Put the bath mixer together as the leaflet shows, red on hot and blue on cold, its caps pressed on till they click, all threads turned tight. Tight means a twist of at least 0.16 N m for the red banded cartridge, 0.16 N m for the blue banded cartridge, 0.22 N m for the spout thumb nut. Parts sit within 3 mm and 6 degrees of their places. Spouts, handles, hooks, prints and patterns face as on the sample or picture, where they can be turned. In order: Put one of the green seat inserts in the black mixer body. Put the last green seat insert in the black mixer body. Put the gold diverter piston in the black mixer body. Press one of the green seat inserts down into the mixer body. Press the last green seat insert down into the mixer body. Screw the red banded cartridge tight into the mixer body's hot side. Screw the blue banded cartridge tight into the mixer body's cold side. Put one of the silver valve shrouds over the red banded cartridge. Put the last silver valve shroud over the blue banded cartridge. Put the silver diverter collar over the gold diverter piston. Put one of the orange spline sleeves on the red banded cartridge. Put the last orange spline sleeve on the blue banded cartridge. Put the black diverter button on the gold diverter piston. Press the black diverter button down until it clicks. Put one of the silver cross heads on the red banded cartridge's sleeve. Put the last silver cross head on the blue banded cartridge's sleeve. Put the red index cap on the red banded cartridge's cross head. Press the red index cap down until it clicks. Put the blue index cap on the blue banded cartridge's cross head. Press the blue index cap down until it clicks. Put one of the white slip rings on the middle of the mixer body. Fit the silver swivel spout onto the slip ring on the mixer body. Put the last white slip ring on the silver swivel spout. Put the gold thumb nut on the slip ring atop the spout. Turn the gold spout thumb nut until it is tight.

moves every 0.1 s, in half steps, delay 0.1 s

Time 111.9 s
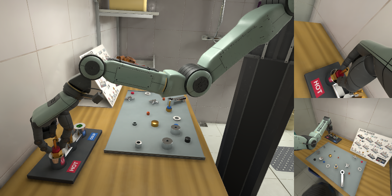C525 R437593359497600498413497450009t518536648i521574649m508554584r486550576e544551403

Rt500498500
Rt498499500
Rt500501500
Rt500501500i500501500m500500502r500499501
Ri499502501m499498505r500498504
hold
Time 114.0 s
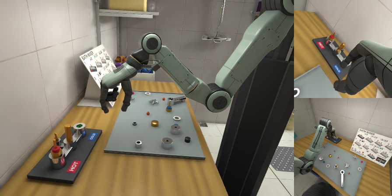C525 R475579398497600498406497465027t519524649i519588650m508552589r486548580e573574420

R578512579502508498500
R578514581502508498500
R578514581502510496500
R578512579502510496500
R578512579502510498500
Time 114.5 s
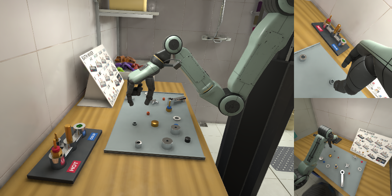C525 R499583422498600499403498475027t519524649i519588650m508552589r486548580e592580426

R578514581502510498500
R578514581502510496500
R578514581502510496500
R578514579502508498500
R573514575502508498500
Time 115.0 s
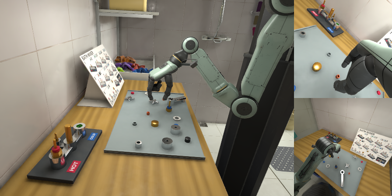C525 R518586442499600499402499483027t519524649i519588650m508552589r486548580e608583426

R567518570502510498500
R553524555
R533530535502504498500
R516528519
R507516505
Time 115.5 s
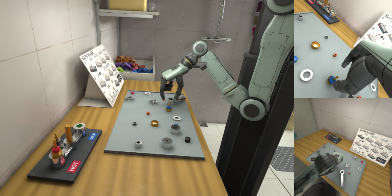C525 R534592459499600500401499489027t519524649i519588650m508552589r486548580e618583422

R502504500500500498500
R500500500
hold
R500510500t500505500i500495500
R500526500t500507500i501493500
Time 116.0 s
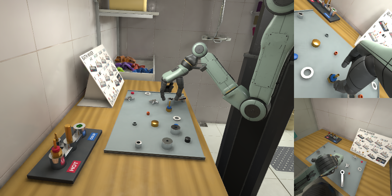C525 R534593459500600500401500489027t519524649i519588650m508552589r486548580e618583421

R502540500i501493500
R502548500t500505500i501493500
R500542500t500505500i501493500
R500526500i501493500
R500512500t500505500i501493500
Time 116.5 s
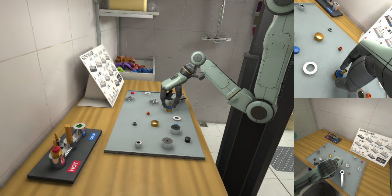C525 R534603459500600500401500489014t520532649i521578651m508552589r486548580e623583417

Rt500505500i500494500
Rt500502500i500500499
Rt500505499i500494498r500500499
Rt500507498i501492497m500500497r500501497
Ri501491498m500500496r500500496
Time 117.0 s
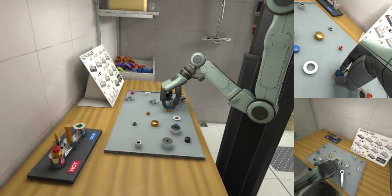C525 R534605459500600500401500489008t520536649i521574650m508552589r486548579e623583417

Rt500507498i501491498
Rt501508498i502490498m500500496r500500497
Rt501509498i502489497m500500496r500501497
R500494498t501511497i502488496m500500496r500501497
R496480496t501512497i502487496m500500496r500501497
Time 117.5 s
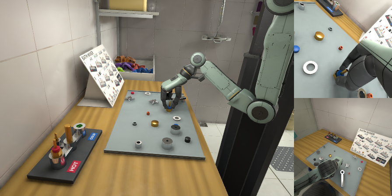C525 R534604459500600500401500489007t519536649i521573651m508553583r486549574e623583417

R481468488m500500496r500501497
R457466474500496500500t501508498i501492498r500501497
R436472460500494500500m500501498
R421480449500496500500t501509498i501491498m500501498r500501498
R414484442500496500500t501510497i501490497
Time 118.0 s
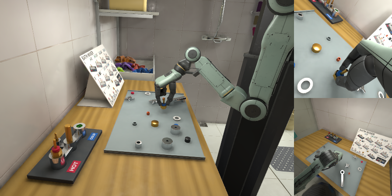C525 R523597452501600500401501487008t519536649i521572651m508553578r486550569e617583422

R412484440500494502500t502512497i502488496
R410484440498494502500t502513497i502487496m500500499r500501499
R410486442498494502500t502514496i502486495
R410486442498494502500
R410486442498494502500i502487496
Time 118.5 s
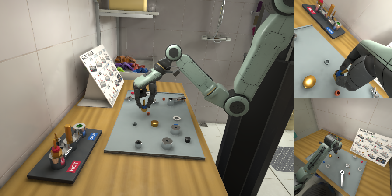C525 R499593436501600500402501482007t519536649i521571650m508554576r486552568e600582428

R410486442500494502500
R410486442500494502500
R410486442498494502500
R410488444498494502500
R410486442
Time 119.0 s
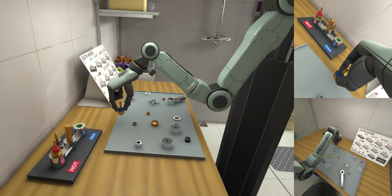C525 R474590420501600500403501476007t519536649i521572651m508554576r486552568e578576426

R412486442500496502500
R410486442500494502500
R410488442498494502500
R417492448498494502500
R430500458500494504500
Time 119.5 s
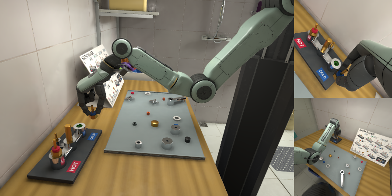C525 R450587403502600500404502471007t519536649i521572651m508554576r486552568e557565421

R449510471500496504500
R475518486
R492518497
hold
hold
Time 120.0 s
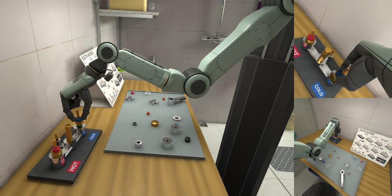C525 R441590397501600500405501469007t519536649i521572651m508554576r486552568e549558418

hold
R500504502498500504500
R502508504497500506500
R502508502
R500506500
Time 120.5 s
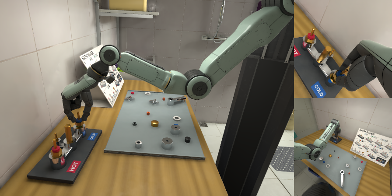C525 R441591398497600499405497469007t519537648i521572651m508554576r486552568e551560418

hold
R502504502
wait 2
R500504500500500500500i502488497m500500501r500500501
Rt500500499i500500499m500500502r500499502
Rt499495500i500505500m500500503r500499503
Rt496496500i504504500m500500503
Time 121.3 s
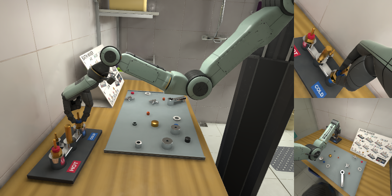C525 R441592398497600499405497469007t519537648i521573651m508554577r486552568e552560418

Rt490500500i510500500m500500503r500500502
Rt486505500i513495500m500500503r500500502
Rt487508500i512492500r500500502
Rt494509500i505492500m500500502
Rt504511499i498490498r500500502
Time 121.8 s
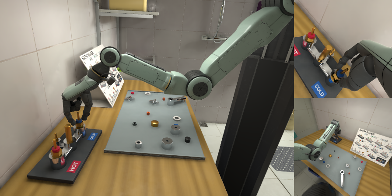C525 R441592398497600499405497469006t505538648i535572651m508553582r486551572e552560419

Rt510513499i493486496
Rt513509499i493488496m500500501
hold
Rt512507499i495491497
Rt513508498i495491496m500500501
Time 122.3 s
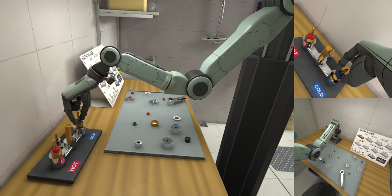C525 R441592398497600499405497469000t507544648i533567651m508553583r486551574e552560419

Rt514509498i494491496
Rt514510496i493490495
Rt514511496i494489495
Rt513512496i495487496r500499501
R502502500t512514496i498487496
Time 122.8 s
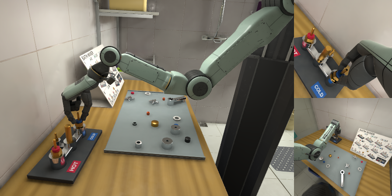C525 R440592398497600498405497469004t512540648i527571651m508553584r486551574e552560419

Rt507500500i498501500
Rt504498500i499503500
Rt503496500i499505500
Rt500497500i501504500
Rt493499500i507501500
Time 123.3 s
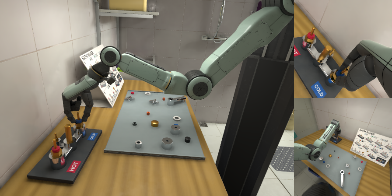C525 R441592398497600499405497469010t520535649i521575651m508553584r486550575e552560419

Rt486503500i512497500
Rt484508500i514492500
Rt490509499i509492499
Rt500510499i502490498
Rt509512499i495487497
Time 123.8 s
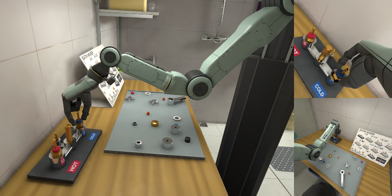C525 R441592398497600499405497469006t505538649i535572651m508553584r486550575e552560418

Rt511513498i492485496
Rt512508499i494490497
Rt512507499i495491497
Rt513507498i495491496
Rt513509498i494491496
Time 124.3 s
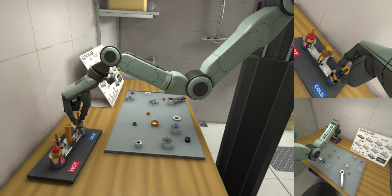C525 R441592398497600498405497469000t507543649i533567651m508553584r486550575e552560419

Rt513510496i493491495
Rt514511496i494490495
Ri495488496
Rt512514496i497487496
hold
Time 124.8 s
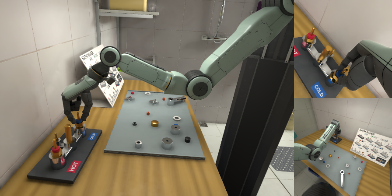C525 R440592398497600498405496469006t515538648i525572651m508553584r486550575e552560419

Rt504499500i498502500
Rt502496500i499504500
Rt501496499i499505499
Rt495497499i504503499
Rt488501500i511499500
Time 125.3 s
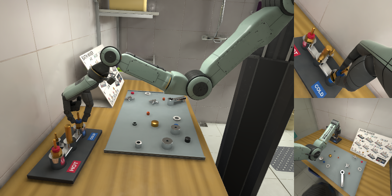C525 R441592398497600499405497469011t521534649i521576651m508553584r486550575e552560419

Rt484506500i515494500
Rt487509500i512492500
Rt496510499i504491499
Rt505511499i496489498
Rt511513499i493486497
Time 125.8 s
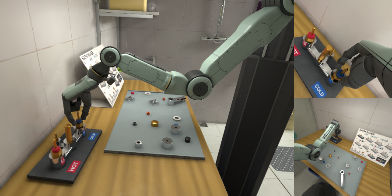C525 R441592398497600499405497469001t503541648i537570651m508553584r486550575e552560419

Rt512508500i494490497
Rt512507499
Ri495491496
Rt512508498i494491496
Rt513509497i494490495
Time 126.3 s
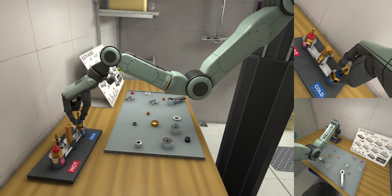C525 R441592398497600499405497469000t508543649i533567651m508553584r486550575e552560419

Rt514510496i494489495
Ri495488495
Rt512513496i495487496
Rt511514496
Rt505500500i498501500
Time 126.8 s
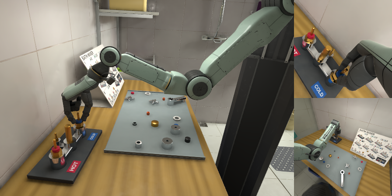C525 R440592398497600499405497469006t515538648i524572651m508553584r486550575e552560419

Rt503497500i500503500
Rt501495500i499504500
Rt498497499i502503499
Rt490500500i508500500
Rt485505500i514496500
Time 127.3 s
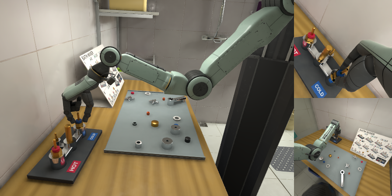C525 R441592398497600499405497469012t521534649i521576651m508553584r486550575e552560419

Rt485508500i514493500
Rt492509499i508492499
Rt501510499i499490498
Rt509512499i494487497
Rt511512498i493487496
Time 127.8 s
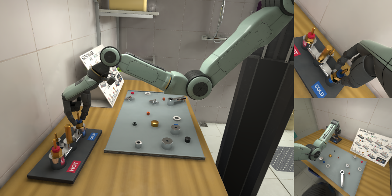C525 R441592398497600499405497469001t504542648i537569651m508553584r486550575e552560419

Rt512507499i495491497
Ri495491497
Rt512507498i494491496
Rt513509498i494491496
Rt514510497i494490495
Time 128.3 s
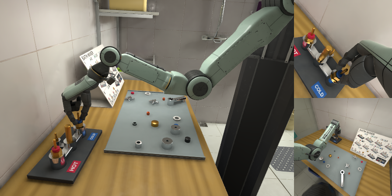C525 R441592398497600498405497469000t508542648i532568651m508553584r486550575e552560419

Rt514511496i495489495
Ri495488495
Rt511514496
Ri499486496
Rt503498499i498502500
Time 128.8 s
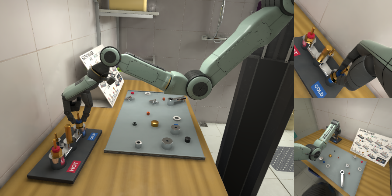C525 R441592398497600499405497469006t518538649i522572651m508553584r486550575e552560419

Rt502495499i499505500
Rt500495500
Rt494498500i506502500
Rt487503500i512497500
Rt484508500i515493500
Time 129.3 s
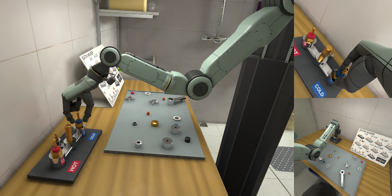C525 R441592398497600499405497469013t519533648i522577651m508553584r486550575e552560418

Rt488509500i510492500
Rt497510500i502491499
Rt507512499i496488497
Rt511513498i493486496
Rt512507499i494490497
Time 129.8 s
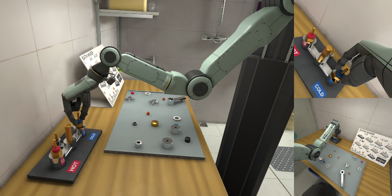C525 R441592398497600499405497469000t505544648i535567650m508553584r486550575e552560418

Rt512507499
Ri495491496
Rt513508498i495491496
Rt514509497i494490496
Rt514510496i494489495
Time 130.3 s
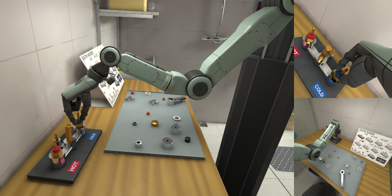C525 R441592398497600499405497469000t508542649i531569651m508553584r486550575e552560419

R502500500t513512496i494488495
Rt512513495i496487495
hold
Rt504499500i498501500
Rt502496500i498504500
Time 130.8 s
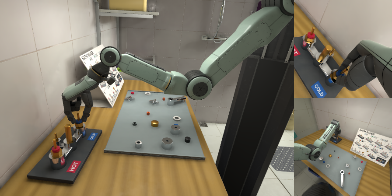C525 R441592398497600499405497469006t518538648i522573651m508553584r486550575e552560419

Rt502496500i499505500
Rt497497500i503503500
Rt490501500i510499500
Rt484506500i514495500
Rt485508500i513492500
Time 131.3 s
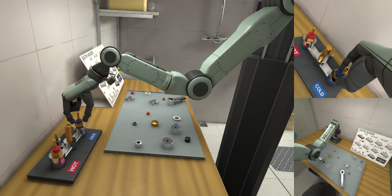C525 R441592398497600499405497469013t517533649i525577651m508553584r486550575e552560419

Rt494509499i506491499
Rt503511499i498489498
Rt510513498i493487496
Rt512508500
Ri495491497
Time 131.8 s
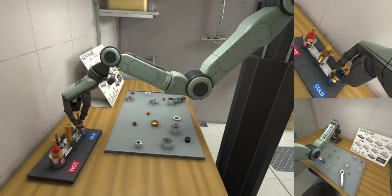C525 R441592398497600499405497469000t506544648i535566651m508553584r486550575e552560418

Rt512507499i495491497
Rt512508498i494491496
Rt513508497i494490495
Rt513510496i494489495
Rt513511496i494488495
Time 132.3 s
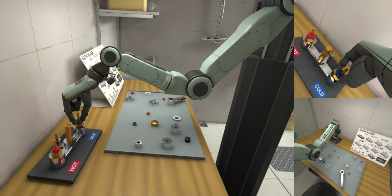C525 R441592398497600499405497469001t509542649i531570651m508553584r486550575e552560418

Rt512513496
Rt510514496
Rt504500500i498500500
Rt503497499i498502500
Rt502495500i498504500
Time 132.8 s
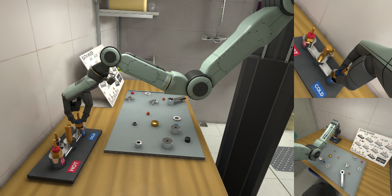C525 R441592398497600499405497469007t519538649i522573651m508553584r486550575e552560419

Rt500496499i501503499
Rt492499500i507501500
Rt486504500i513497500
Rt484508500i514493500
Rt490509500i509492500
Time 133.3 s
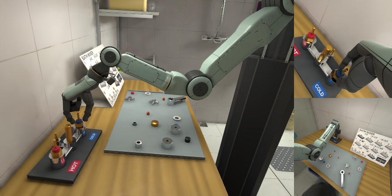C525 R441592398497600499405497469012t513534648i528576651m508553584r486550575e552560419

Rt500510500i501490499
Rt508512499i495487497
Rt511513498i493486496
Rt511507499i494491497
Rt512507499
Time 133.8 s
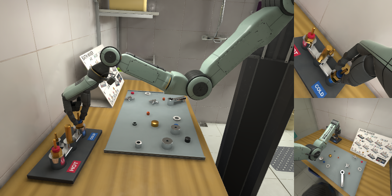C525 R441592398497600499405497469000t506545648i534566651m508553584r486550575e552560418

Ri495491496
Rt513508497i495490495
Rt513509496i494490495
Rt514510496i494489495
Rt513512496i494488495
